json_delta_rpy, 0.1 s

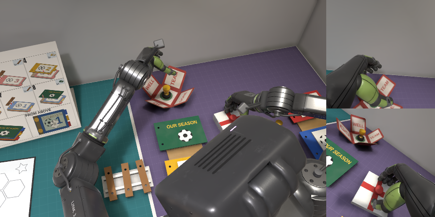R 387 -313 47, 1 16 -99, 100 -7 0, 49, tips 15 15 124, 21 78 126, 4 79 125, -13 80 122, -27 82 109. L 602 -162 170, 5 -74 -67, -100 -6 0, 81, tips 15 1 124, 21 -94 125, 4 -95 125, -12 -95 121, -28 -95 107. Base. Camera -56 161 885, 55 -26 -80, -43 -90 0

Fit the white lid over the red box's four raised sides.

{"right": {"grip": 0.44, "thumb": {"thumb_x": -0.1, "thumb_y": 5.7, "thumb_z": 0.0}, "index": {"index_x": 0.0, "index_y": -5.8, "index_z": 0.0}, "middle": {"middle_x": 0.0, "middle_y": -4.3, "middle_z": 0.0}, "ring": {"ring_x": 0.0, "ring_y": -4.8, "ring_z": 0.0}, "little": {"little_x": -0.1, "little_y": -3.8, "little_z": 0.0}}}
